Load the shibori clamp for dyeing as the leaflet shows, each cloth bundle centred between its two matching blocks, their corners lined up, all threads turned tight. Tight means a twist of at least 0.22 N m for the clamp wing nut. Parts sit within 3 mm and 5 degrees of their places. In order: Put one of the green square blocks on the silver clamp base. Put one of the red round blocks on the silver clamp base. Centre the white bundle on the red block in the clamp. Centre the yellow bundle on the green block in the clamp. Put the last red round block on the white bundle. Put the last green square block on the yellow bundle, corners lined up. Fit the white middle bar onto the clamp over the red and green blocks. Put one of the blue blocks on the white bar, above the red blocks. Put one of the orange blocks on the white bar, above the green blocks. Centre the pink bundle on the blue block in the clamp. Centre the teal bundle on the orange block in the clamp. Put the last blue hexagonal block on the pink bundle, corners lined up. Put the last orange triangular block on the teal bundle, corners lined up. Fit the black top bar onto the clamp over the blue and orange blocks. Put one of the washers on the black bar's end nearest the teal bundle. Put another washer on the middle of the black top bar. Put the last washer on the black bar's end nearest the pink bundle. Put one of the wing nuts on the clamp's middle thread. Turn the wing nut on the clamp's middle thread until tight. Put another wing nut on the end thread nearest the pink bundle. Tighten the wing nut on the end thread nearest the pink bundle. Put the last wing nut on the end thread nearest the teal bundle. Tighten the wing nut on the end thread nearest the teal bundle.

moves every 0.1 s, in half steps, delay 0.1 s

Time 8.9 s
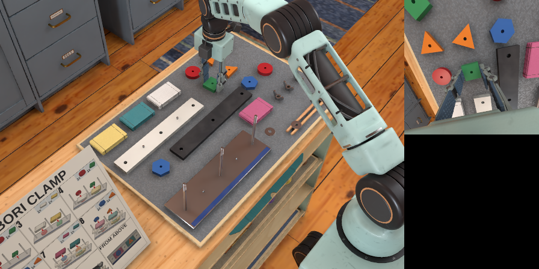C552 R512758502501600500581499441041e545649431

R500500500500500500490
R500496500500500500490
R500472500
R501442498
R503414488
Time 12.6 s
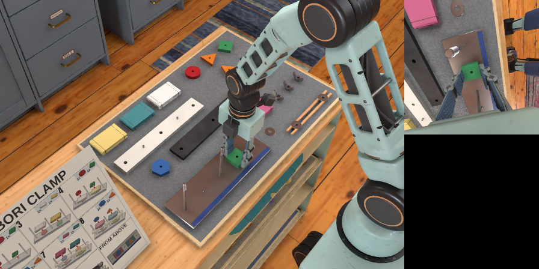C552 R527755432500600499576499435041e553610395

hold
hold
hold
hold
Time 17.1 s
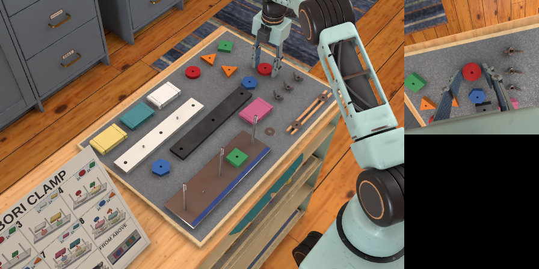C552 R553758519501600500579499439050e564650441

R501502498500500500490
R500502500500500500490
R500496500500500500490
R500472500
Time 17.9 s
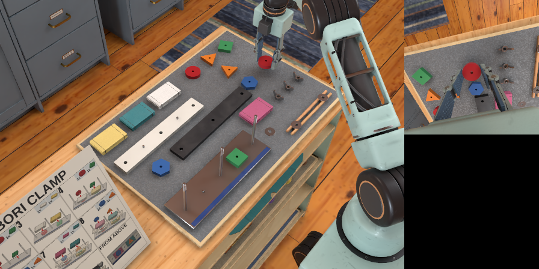C552 R553748518500600500579500439046e565643438

R469428428
R461452412
R458470402
R457480398498502499500
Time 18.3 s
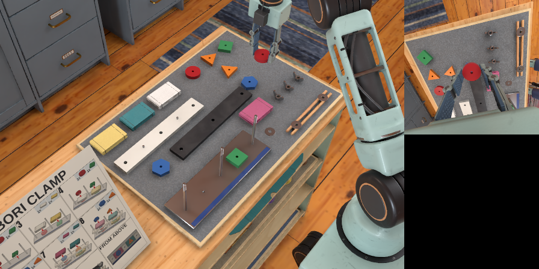C552 R546732504500600500579500439046e563626425

R457482398
R457482398498502499500
R455482397498502499500
R456482400
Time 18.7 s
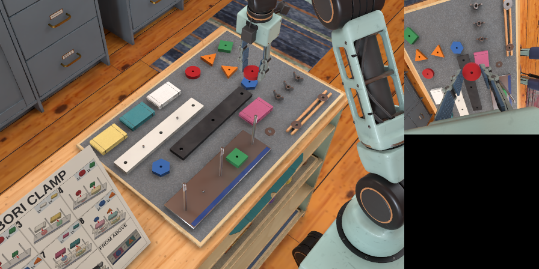C552 R537728482500600500578500438046e560614409

R457482398498502499500
R457482398
R457484398
R457484398498502499500
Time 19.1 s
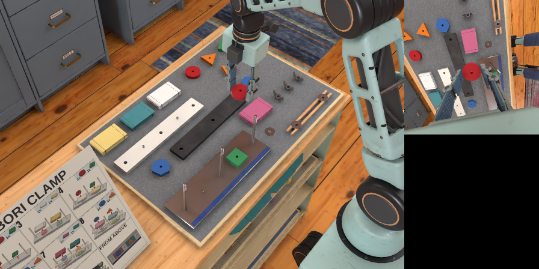C552 R527724460501600501577500437046e561606394

R456482400
R457482398
R457484398498502501500
R457484398
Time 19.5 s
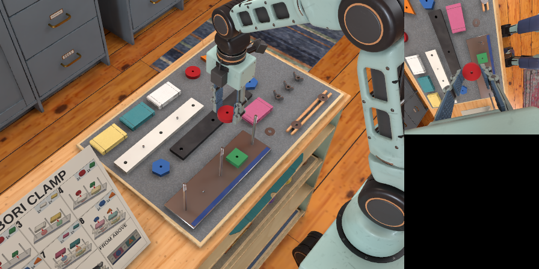C552 R518720438501600501577500436046e565601382

R457490398
R458512402498502499500
R463538412
R472568438
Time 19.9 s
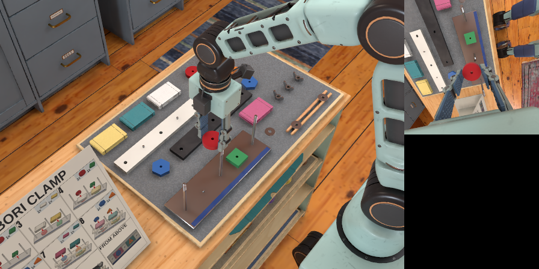C552 R509719416501600501576500435046e567598374

R483590464
R492602485
R499600496
R502586501
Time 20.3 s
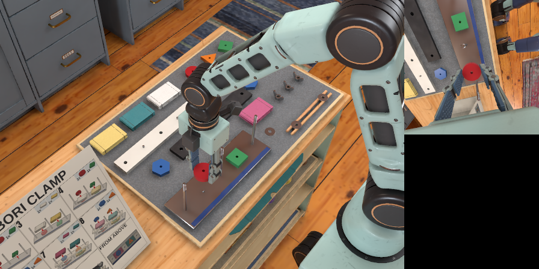C552 R504737407501600500576499435046e556603376

R501566502
R499534502
R500510500500500500500
hold
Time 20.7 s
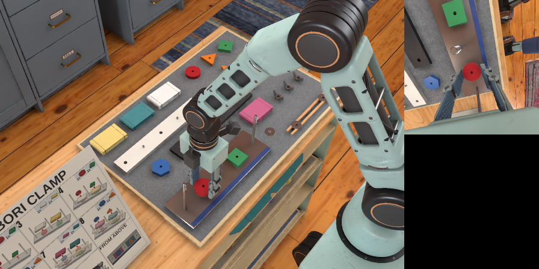C552 R505751407501600500576499434046e546608380

hold
R500506500
R500516500
R499520502
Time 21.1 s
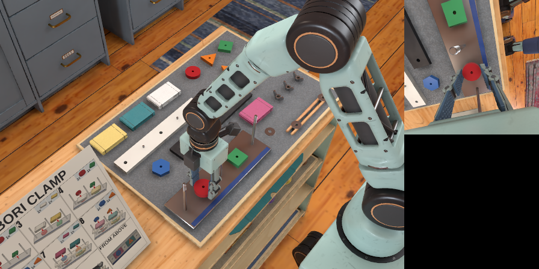C552 R505752407501600500576499434046e546609381

R500518500
R500510500
hold
hold
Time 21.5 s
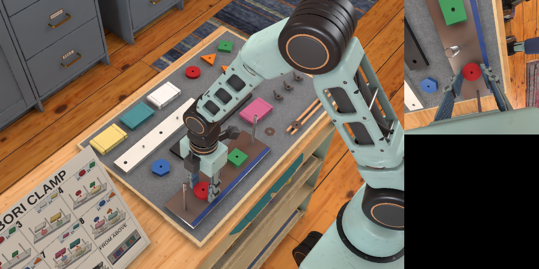C552 R505755407501600500576499434046e544610382

R500502500500500500523
hold
hold
hold
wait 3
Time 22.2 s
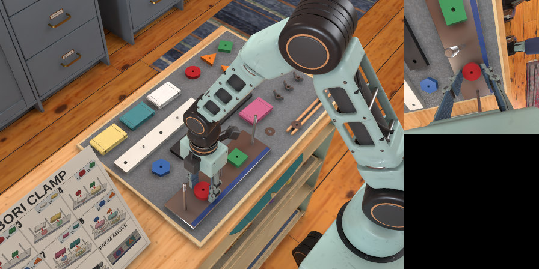C552 R505755407501600500576500435055e544610382

hold
R500484500
R500456500
R499426502
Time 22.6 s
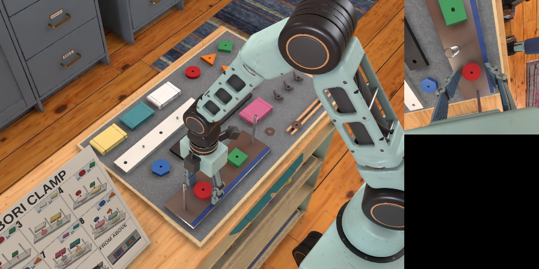C552 R505754407501600500576499434070e544610381

R498404506
R491398522
R484408547
R474436574499502498500
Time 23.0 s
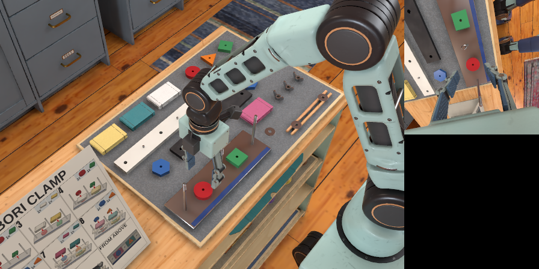C552 R504735409500600500576500434070e556603376

R466468594e476518541
R463494606500502500500e459532555
R464508608500502500500e454538557
R462514608502502501500e454544559
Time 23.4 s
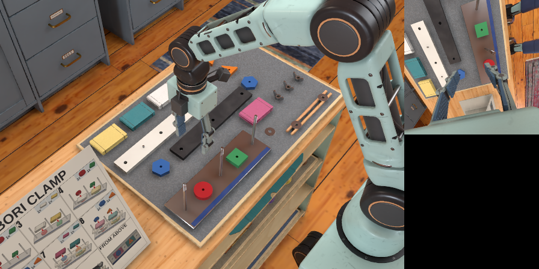C552 R497727427501600499575499434070e553605383

R461516605502502501500
R463514606
R463512606501502502500
R463514606
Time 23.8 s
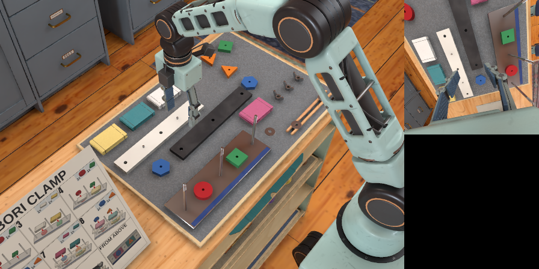C552 R489729450502600499574498433070e543617397

R463514606501502502500
R464518604
R464524604502502501500
R466542594
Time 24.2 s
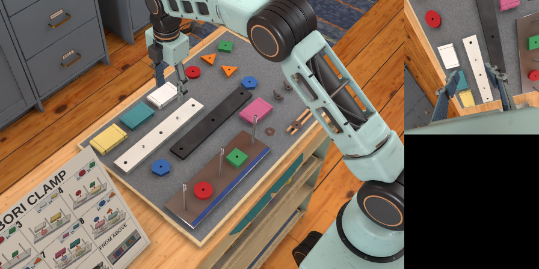C552 R482732473501600499573498432070e536633411

R472564575
R481574553503502503500
R490572528
R494548507
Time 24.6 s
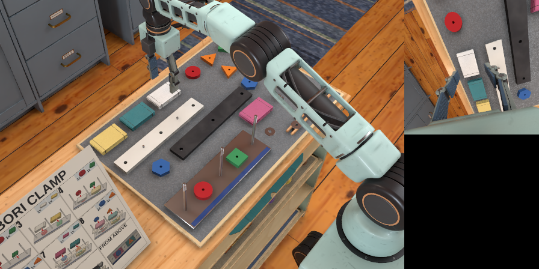C552 R476745490502600499572498431070e531659424

R498520501
R498504499
hold
hold
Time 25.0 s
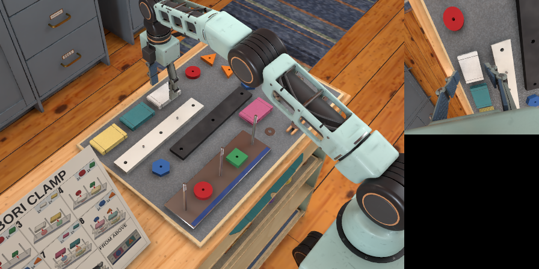C552 R476751491501600500572499431070e530662425

hold
R499514502
R499528502
R500534500
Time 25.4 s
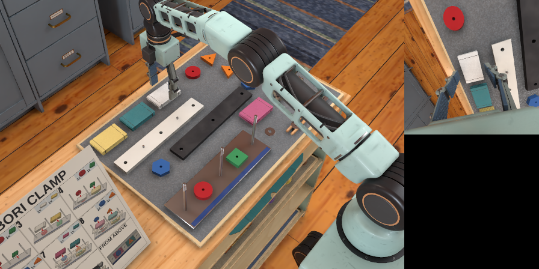C552 R475752491500600500572500431070e530663425

R500528500
R500518500
hold
hold
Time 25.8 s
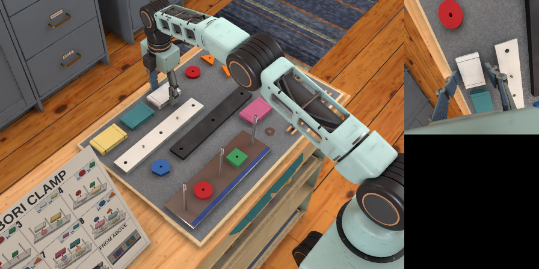C552 R475758491501600500572500431070e530666425

hold
R500500500500500500460
R500500500500500500460
R500500500500500500460
R500500500500500500460
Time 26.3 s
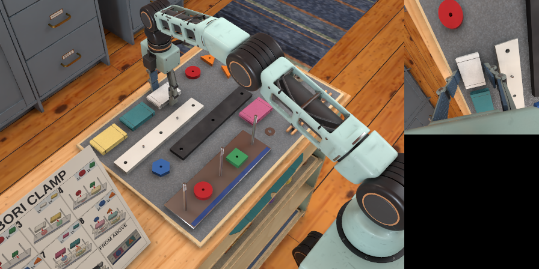C552 R475758491501600500572500431063e530666425

R500500500500500500490
R500500500500500500490
R500496500500500500490
R501472498
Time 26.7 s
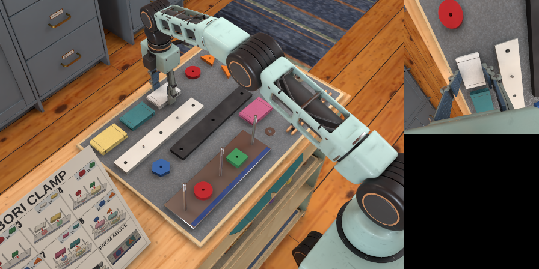C552 R475758491500600500572500431055e530666425

R502446492
R509434467
R520438439
R529446415499498498500
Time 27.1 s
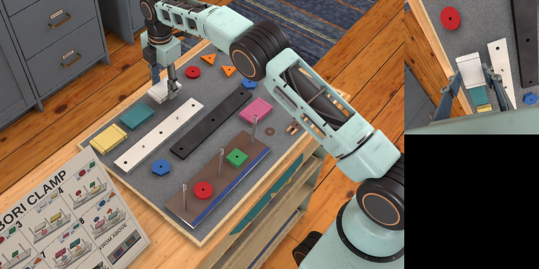C552 R477748486500600500572500431055e531656423

R536454404499498498500
R537462400499498498500
R535460400498498499500
R535462402
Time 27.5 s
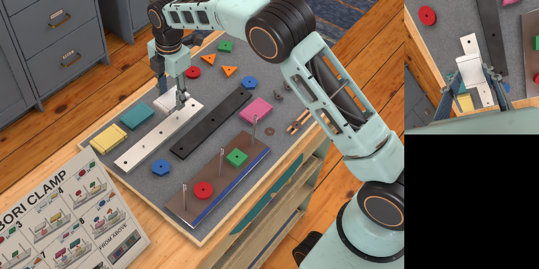C552 R484738466500600501573501432055e536630408

R535462402497498497500
R536460398
R535460402499498498500
R535462402
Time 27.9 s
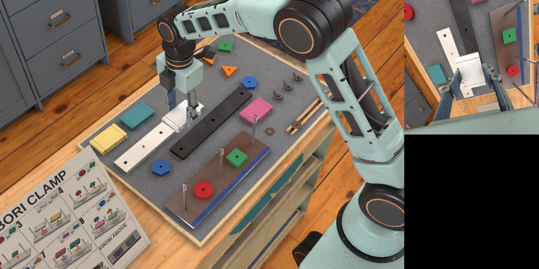C552 R491729444500600501574500433055e544614394

R535462402
R534460397496498499500
R533462399
R532480403499498498500
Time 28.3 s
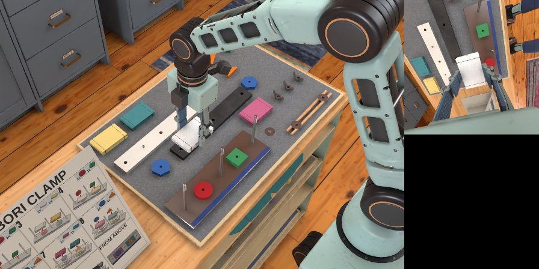C552 R499720423500600500575501434055e557603380

R531504409
R522544440
R509582476498500499500
R499602496
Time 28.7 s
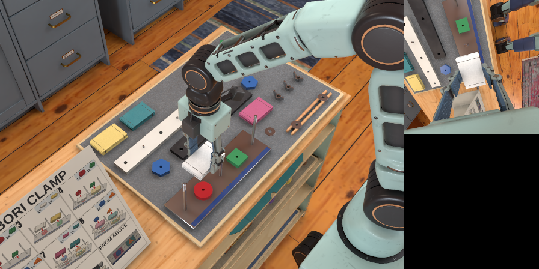C552 R505725407501600501575500434055e565599372

R498606499
R500590500
R502572501
R500540500
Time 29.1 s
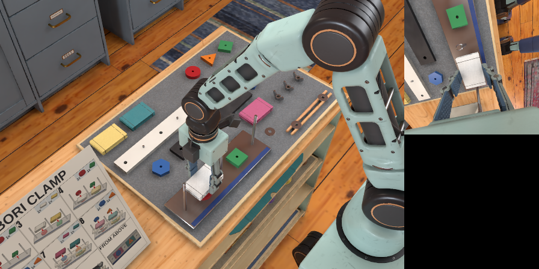C552 R505746407501600500575499434055e551605378

R500514500
hold
hold
R500510500
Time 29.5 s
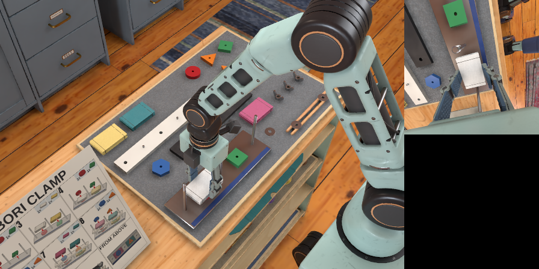C552 R505749407500600500575500434055e547608380

R500518500
R500514500
hold
hold
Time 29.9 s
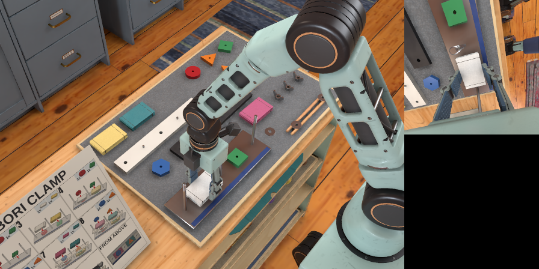C552 R505752407500600500575500434055e546609380

R500502500500500500515
hold
hold
hold
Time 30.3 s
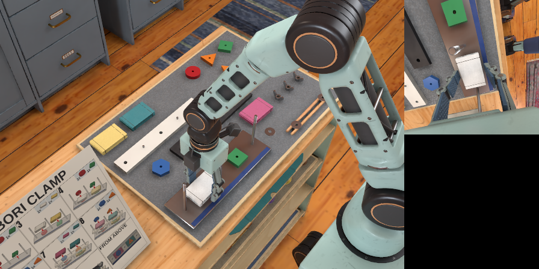C552 R505752407500600500575500434070e546609380

R500486500
R500460500
R488438507
R466430523
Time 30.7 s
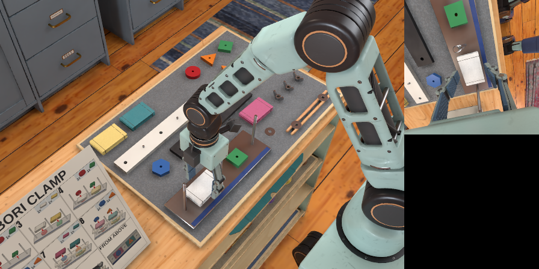C552 R504746407500600500575500434070e548607379

R443444540498500501500e502502515
R423470550495502503500
R412496560495502503500
R410510559497502503500
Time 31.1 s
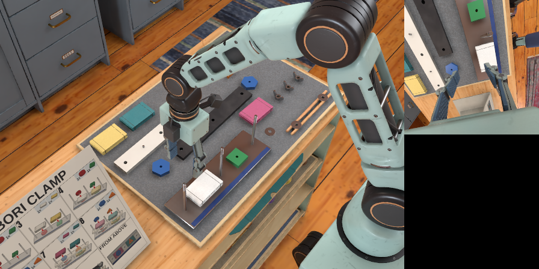C552 R491737416499600498575500434070e549607381

R412512560497502503500
R410512559496502505500
R409514561
R410514559498500506500
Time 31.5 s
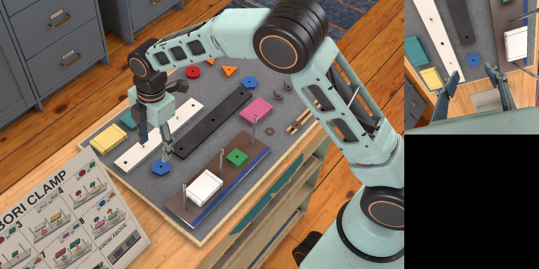C552 R472739429497600495574499433070e536619390

R410514559496500505500
R410514559496502505500
R415518556498502506500
R420522552498502506500
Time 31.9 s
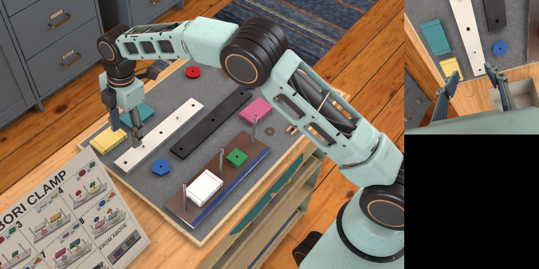C552 R452742441496600492574498432070e525637400

R430528548498502506500
R454538530
R477540516
R490524507
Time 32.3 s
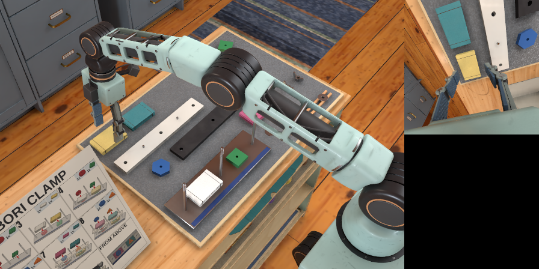C552 R440749449494599491573498432070e517660408

hold
hold
hold
R498514499
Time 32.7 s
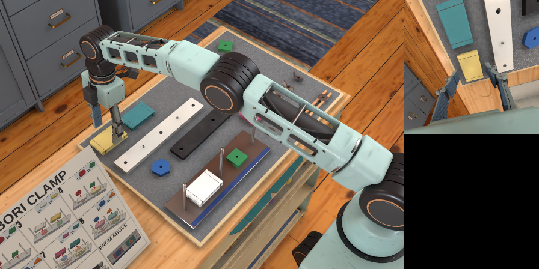C552 R440751450493599491573499432070e516663408

R498528499
R500536500
R499528502
R500516500
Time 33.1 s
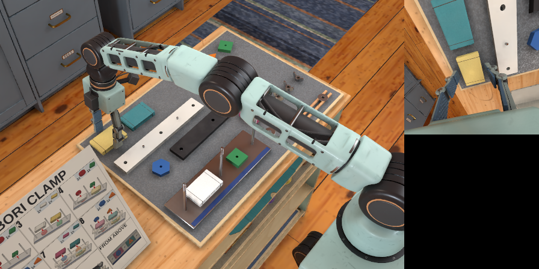C552 R440757450493599491573499432070e516666408

hold
R500500500
hold
R500500500500500500460
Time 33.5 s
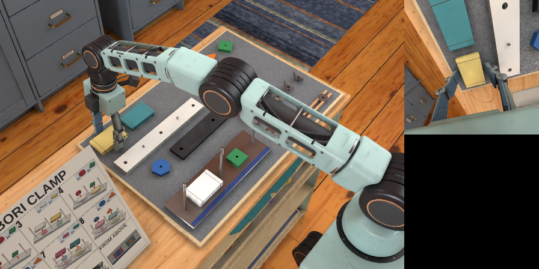C552 R439758450493599491573500432070e516667409

R500500500500500500460
R500500500500500500460
R500500500500500500460
R500500500500500500490
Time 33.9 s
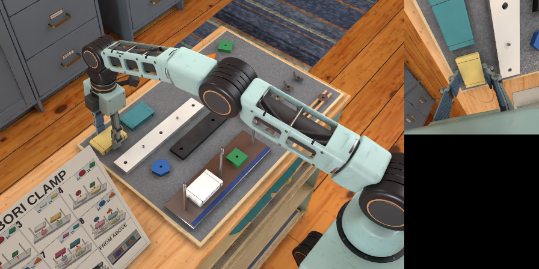C552 R439758450493599491573500432055e516667409

R500500500500500500490
R500496500500500500490
R500472500
R506446500
R535434494
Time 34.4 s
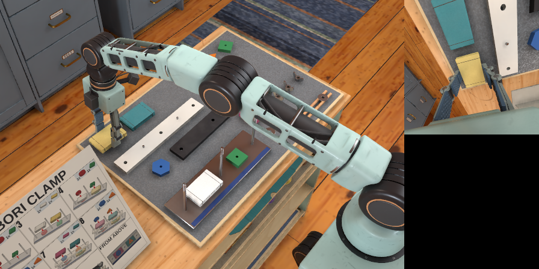C552 R439754450492599491573500432055e516666408

R564438487
R586446483500498500500
R597456480
R604460478499498498500
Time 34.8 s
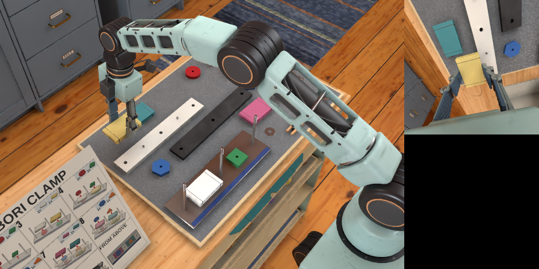C552 R454742447491599492573501432055e524642405

R604462478
R606462479
R604462478499498498500e571430479
R606460479
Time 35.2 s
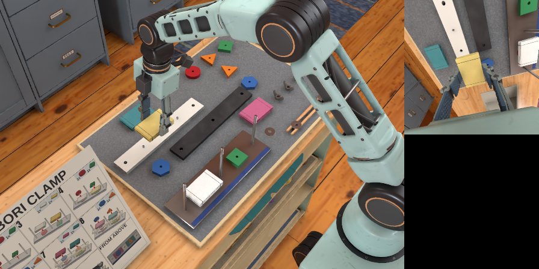C552 R476733443491599492574501432055e538621399

R604462480
R602462480497498497500
R602462480
R606460479499498498500
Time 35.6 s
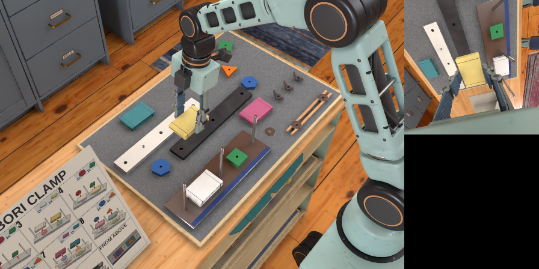C552 R499725438491599491575501433055e555608393

R604462478
R601480481
R592504483497498497500
R564546487
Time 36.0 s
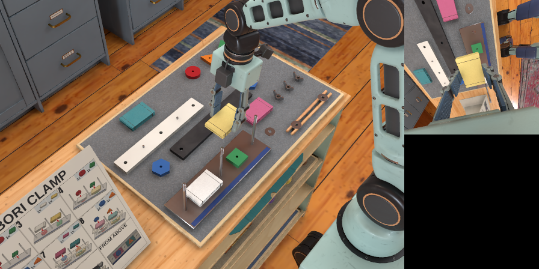C552 R521719434491599491575501434055e570600383

R531582494
R506604500
R499606502
R500590500
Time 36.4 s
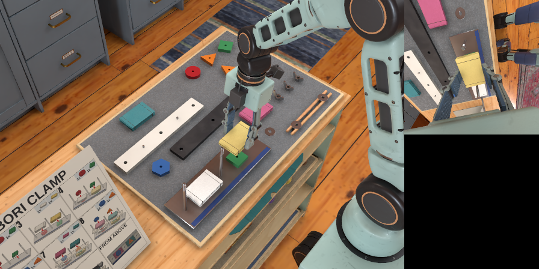C552 R527736432493599490576499435055e568602388

R500572500502500501500
R500542500
hold
R500500500
